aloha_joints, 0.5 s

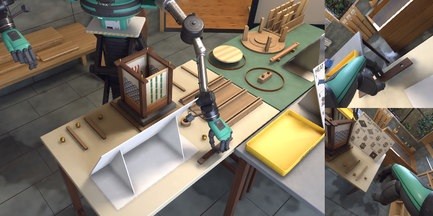R joints 84 57 -70 96 98 -67 -18, 525 -178 322, 0 0 -100, 56 83 0, 36, tips 15 21 124, 24 72 125, 6 72 125, -10 40 66, -21 39 60. L joints 61 50 -78 39 52 -41 61, 570 590 28, -1 1 -100, -63 -78 0, 17, tips 15 -27 124, 24 -60 125, 6 -60 125, -10 -41 57, -21 -40 52. Torso joints 323. Base. Camera 1399 505 980, -73 -13 -67, -18 98 1
[1.063, 0.865, -1.365, 0.681, 0.903, -0.723, 1.062, 0.18, 0.015, -0.027, 0.124, 0.024, -0.060, 0.125, 0.006, -0.060, 0.125, -0.010, -0.041, 0.057, -0.021, -0.040, 0.052, 1.464, 0.987, -1.223, 1.680, 1.703, -1.177, -0.320, 0.37, 0.015, 0.021, 0.124, 0.024, 0.072, 0.125, 0.006, 0.072, 0.125, -0.010, 0.040, 0.066, -0.021, 0.039, 0.060, 0.323, 0.000, 0.000, 0.000]

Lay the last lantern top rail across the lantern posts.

[1.006, 1.269, -1.388, 1.049, 1.007, -0.686, 1.039, 0.02, 0.016, -0.041, 0.120, 0.023, -0.054, 0.123, 0.006, -0.053, 0.122, -0.011, -0.042, 0.056, -0.021, -0.040, 0.052, 1.463, 0.988, -1.223, 1.680, 1.704, -1.176, -0.322, 0.37, 0.015, 0.021, 0.125, 0.024, 0.072, 0.125, 0.006, 0.073, 0.125, -0.010, 0.040, 0.066, -0.021, 0.040, 0.059, 0.323, 0.000, 0.000, 0.000]
